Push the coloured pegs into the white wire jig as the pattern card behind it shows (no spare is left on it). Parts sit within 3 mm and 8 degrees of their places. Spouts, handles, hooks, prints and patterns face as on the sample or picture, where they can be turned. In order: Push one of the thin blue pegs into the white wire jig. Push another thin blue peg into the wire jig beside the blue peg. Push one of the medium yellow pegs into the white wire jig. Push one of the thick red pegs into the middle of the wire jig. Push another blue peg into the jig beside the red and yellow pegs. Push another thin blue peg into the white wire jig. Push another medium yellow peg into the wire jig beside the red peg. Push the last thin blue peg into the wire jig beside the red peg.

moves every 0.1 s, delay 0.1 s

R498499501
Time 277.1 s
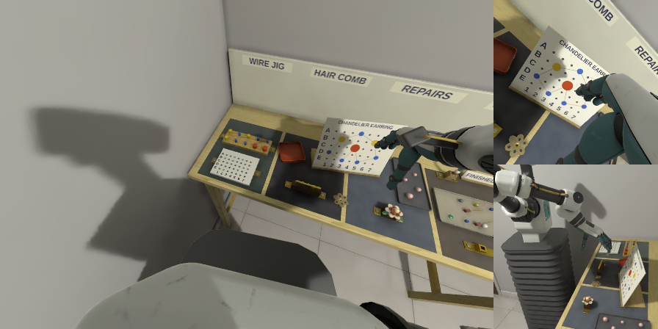C557 R585588308500600500520500598096t515488623i521606624m504606625r487607622l472604602e614501224 E512555

B499500503
B498501510
B495502520
B492503530
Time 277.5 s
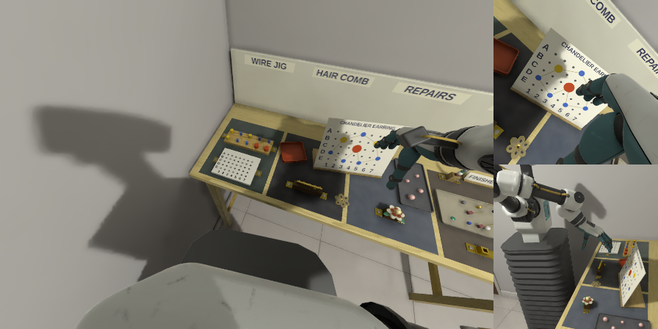C557 R585588308500600500520500598096t515488623i521606624m504606625r487607622l472604602e614501223 E512555

B489504541
B487505550
B485506558
B484507565
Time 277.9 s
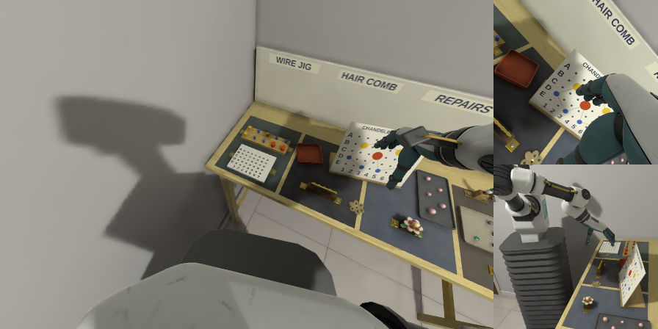C557 R585588308500600500520500598096t515488623i521606624m504606625r487607622l472604602e614501224 E512555

B482507572
B480507577
B479507580
B478508584
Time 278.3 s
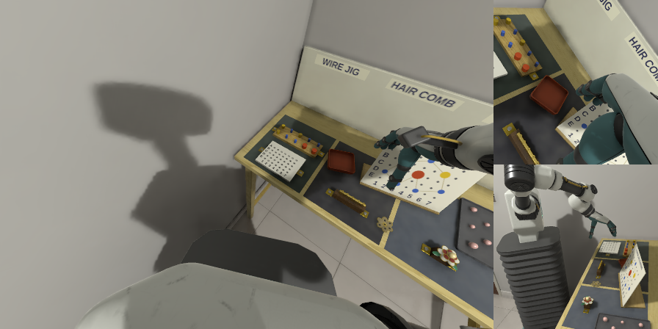C557 R585588308500600500520500598096t515488623i521606624m504606625r487607622l472604602e614501221 E512555

B478508585
B478508585
B479508584
B479508582
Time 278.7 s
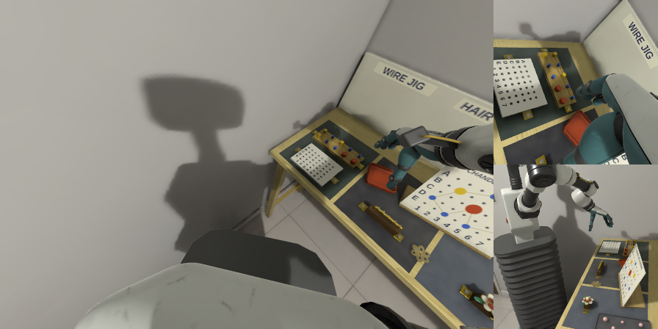C557 R585588308500600500520500598096t515488623i521606624m504606625r487607622l472604602e615501222 E512555

B480507578
B481507573
B483506566
B485506559
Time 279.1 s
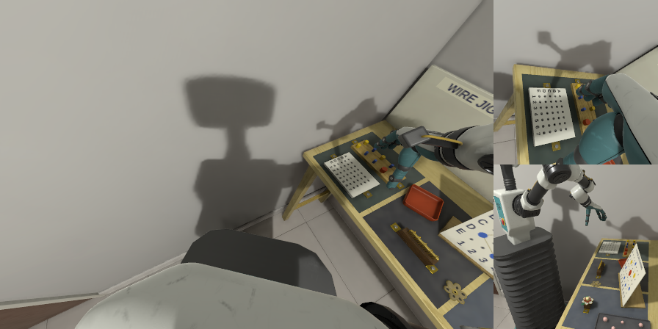C557 R585588308500600500520500598096t515488623i521606624m504606625r487607622l472604602e615501222 E512555

B487505551
B490504542
B492503532
B495502522
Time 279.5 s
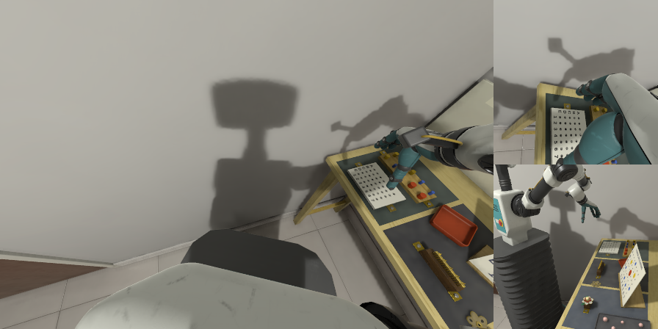C557 R585588308500600500520500598096t515488623i521606624m504606625r487607622l472604602e614501224 E512555

B497501511
hold
hold
hold
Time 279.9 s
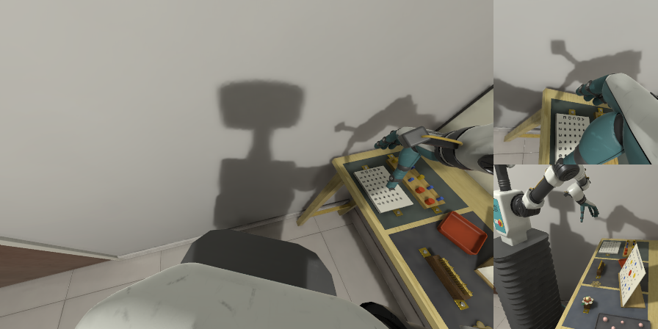C557 R585588308500600500520500598096t515488623i521606624m504606625r487607622l472604602e614501224 E512555

hold
hold
E491499
E467496
E433492
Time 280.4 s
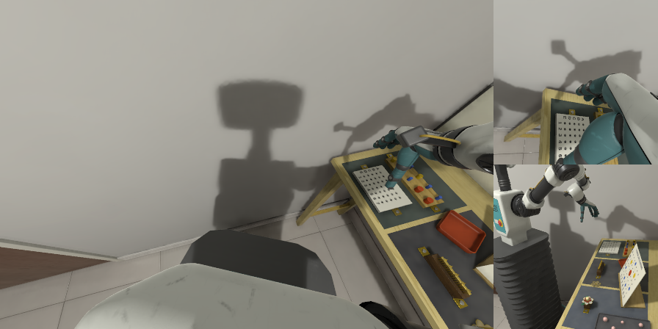C557 R584588310500600500518500598096t515488623i521606624m504606625r487607622l472604602e614501226 E511555

E399488
E373485
E363484
E368485
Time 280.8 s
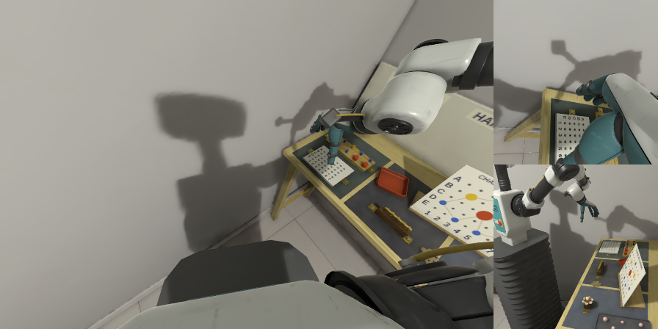C555 R546589335500600500478500598096t515488623i521606624m504606625r487607622l472604602e607502270 E488552

E390487
E424491
hold
hold
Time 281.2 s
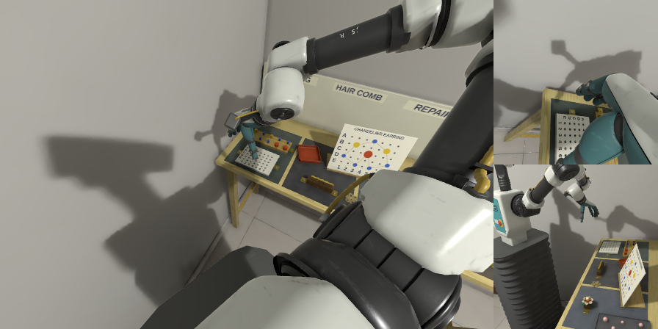C551 R500590343500600500440500580096t515488623i521606624m504606625r487607622l472604602e582503309 E463549

hold
hold
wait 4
Ri501500500r500489501l500498501
Ri502500500m501500500r500458494l502476507
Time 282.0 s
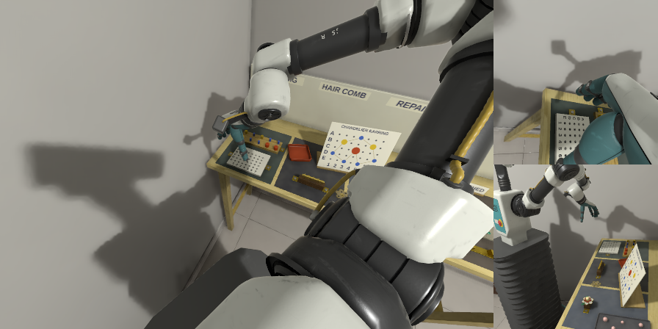C551 R493590343500600500435500576096t515488623i521606624m504606625r487607622l472604602e577503314 E460549

Rm502500500r502436467l506446496
Ri502500500m502500500r503449447l507439468
Rr502476456l504462454
Rl502488463
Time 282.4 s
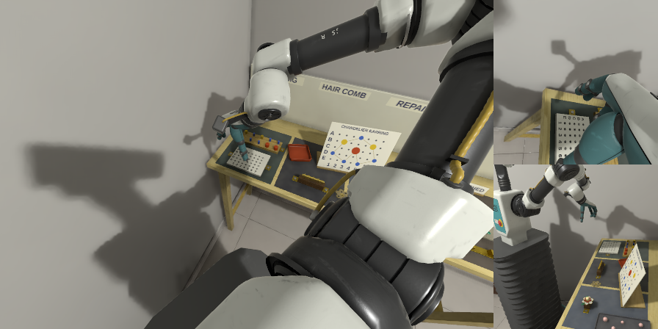C551 R493590343500600500435500576096t515488623i523605624m505606625r488551604l476564606e577503313 E460549

Rl500500483
Rt500501500i500499500m500499500r500501495l501500494
R498498501t500512501i500485501m500488500
R499498505501501501500
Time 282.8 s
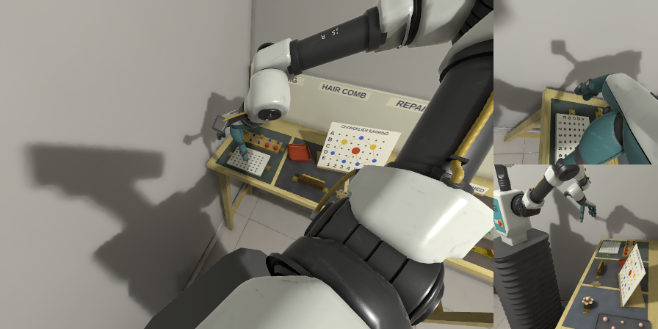C551 R493590343500600500435500576096t515488623i524605624m506606625r490539570l478539561e577503314 E460549

R500496516504502502500t500514501i500487500m500488500r500500499
R502494529506504504500t500512500i500489500m500488500
R505492541508506505500t500513500i500488500m500488500
R509493547508508505500t500513500i500488500m500488500
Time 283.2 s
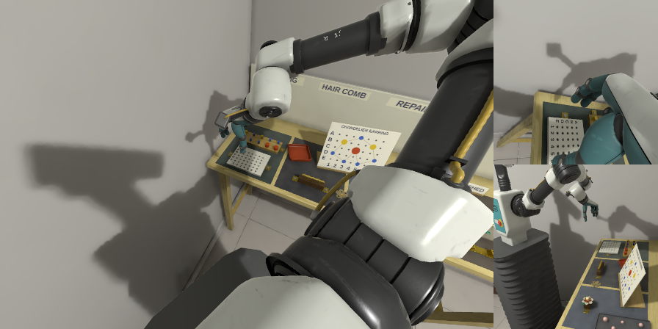C551 R493589349497600504437495578070t515504624i524587625m506591625r490540566l479539559e580508315 E460549

R512496549508509504500t500512500i500488500m500488500
R515498549508510504500t500510500i500488500m500488500
R517502547507511503500t500509500i500489500m500488500
R519507545506512503500t500509500i500494500m500489500
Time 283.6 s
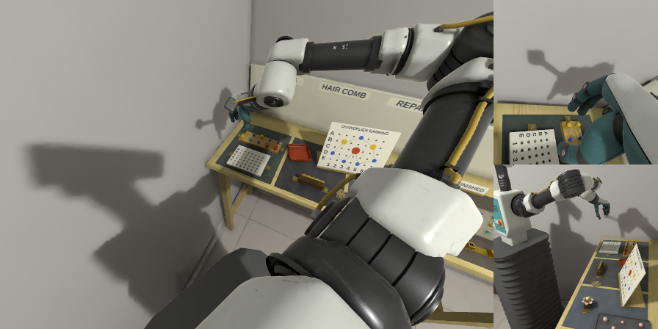C551 R498588369492599515448483583040t515519624i524572626m506575625r490540566l479539559e588524317 E460549

R521512544505513502500t500508500i500496500m500495500e501512505
R522518542503514502500t500504500m500496500
R523523539501514501500t500500499
R522528534500514500500t500505499i499496499m500495499r500500499l500500499
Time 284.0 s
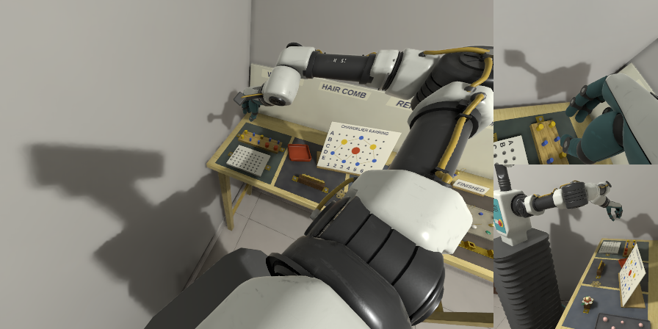C551 R507593387491597522464476590022t515528625i524565626m506566626r490540566l479539559e588529319 E460549

R522535529498514500500t500501500i500499500m500499500r500500499l500501500
R520540524496514499500t500505499i500498499m500498499
R517541518495512499500t500499500i500502500m500502500r500500501l500500501
R512540512494511498500
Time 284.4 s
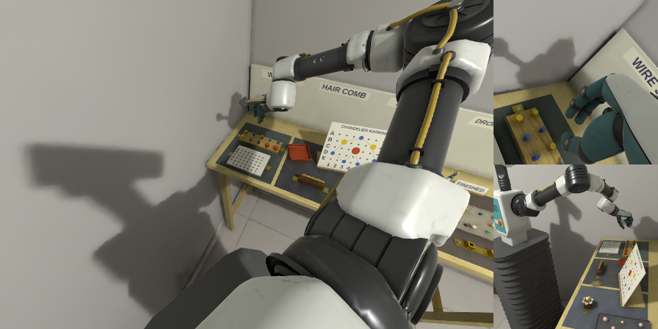C551 R515604399494598521479478595018t515530624i524563625m506563625r490540566l479539559e573517326 E460549

R508531506495508499500t500498501
R504519502497505499500
R502507500
Rr500500499
